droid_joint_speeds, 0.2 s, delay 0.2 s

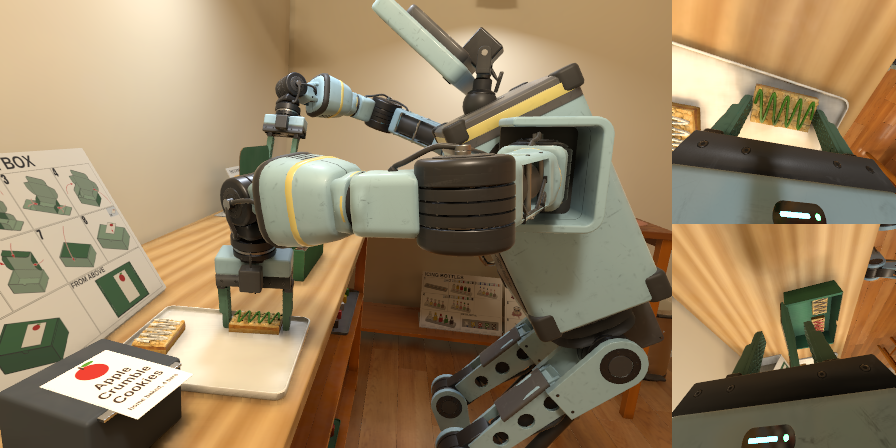R joints 141 32 -98 72 -61 85 -48, 610 -163 231, 4 33 -94, -100 3 -3, 54. L joints 117 69 -94 103 95 -77 -49, 494 367 18, 2 -17 -98, -99 -14 1, 84. Torso joints 360. Base. Camera 287 994 326, 13 -97 -22, -99 -15 5

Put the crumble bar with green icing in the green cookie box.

[0.00, 0.01, 0.00, 0.01, 0.00, 0.00, 0.00, 0.51, 0.07, 0.02, 0.06, 0.03, 0.04, -0.11, 0.02, 0.30, 0.000, 0.000, 0.000, 0.00]
